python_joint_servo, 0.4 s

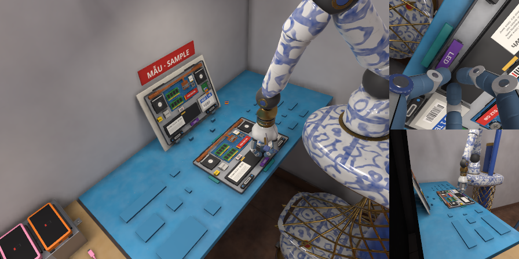R joints -53 33 -17 134 35 16 1, 311 199 46, 0 0 -100, 100 7 0, 9, tips 0 -13 146, 10 6 146, -11 6 145. Torso joints 578. Base. Camera 4 794 775, 56 -49 -67, -74 -67 -12
arm.servo_j([-0.929, 0.582, -0.288, 2.347, 0.617, 0.281, 0.015])
arm.gripper.move(0.009)
arm.move_thumb(0.000, -0.013, 0.146)
arm.move_index(0.010, 0.006, 0.146)
arm.move_middle(-0.011, 0.006, 0.145)
torso.move(0.578)
base.move(0.000, 0.000, 0.000)

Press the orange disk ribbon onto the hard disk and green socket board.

arm.servo_j([-0.684, 0.604, -0.277, 2.222, 0.447, 0.364, -0.277])
arm.gripper.move(0.013)
arm.move_thumb(0.000, -0.015, 0.147)
arm.move_index(0.012, 0.007, 0.146)
arm.move_middle(-0.013, 0.007, 0.146)
